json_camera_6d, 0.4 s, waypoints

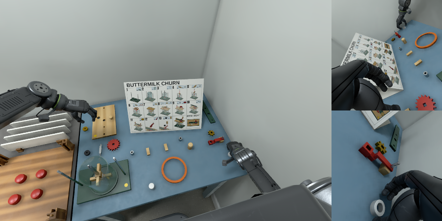R 346 224 826, 24 59 77, -3 -79 62, 38, tips 12 14 105, 20 65 105, 6 65 105, -8 34 55, -18 33 50. L -337 40 677, 5 64 76, -95 27 -17, 31, tips 12 -17 105, 20 -61 105, 6 -61 105, -8 -34 55, -18 -33 50. Base. Camera 811, 0 -62 -79
{"right": {"position": [0.346, 0.224, 0.826], "rotation": [-0.971, 0.169, 0.171, -0.029, -0.787, 0.616], "gripper": 0.038, "thumb": [0.012, 0.014, 0.105], "index": [0.020, 0.065, 0.105], "middle": [0.006, 0.065, 0.105], "ring": [-0.008, 0.034, 0.055], "little": [-0.018, 0.033, 0.050]}, "left": {"position": [-0.337, 0.040, 0.677], "rotation": [0.321, 0.715, -0.621, -0.946, 0.275, -0.173], "gripper": 0.031, "thumb": [0.012, -0.017, 0.105], "index": [0.020, -0.061, 0.105], "middle": [0.006, -0.061, 0.105], "ring": [-0.008, -0.034, 0.055], "little": [-0.018, -0.033, 0.050]}, "base": [0.000, 0.000, 0.000]}

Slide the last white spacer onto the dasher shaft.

{"right": {"position": [0.346, 0.231, 0.834], "rotation": [-0.970, 0.177, 0.168, -0.037, -0.787, 0.616], "gripper": 0.022, "thumb": [0.013, 0.024, 0.104], "index": [0.020, 0.057, 0.105], "middle": [0.006, 0.058, 0.105], "ring": [-0.008, 0.034, 0.056], "little": [-0.018, 0.032, 0.049]}, "left": {"position": [-0.337, 0.041, 0.677], "rotation": [0.321, 0.715, -0.622, -0.946, 0.275, -0.171], "gripper": 0.031, "thumb": [0.013, -0.017, 0.105], "index": [0.020, -0.061, 0.106], "middle": [0.006, -0.061, 0.105], "ring": [-0.009, -0.034, 0.054], "little": [-0.018, -0.033, 0.050]}, "base": [-0.001, 0.000, 0.000]}
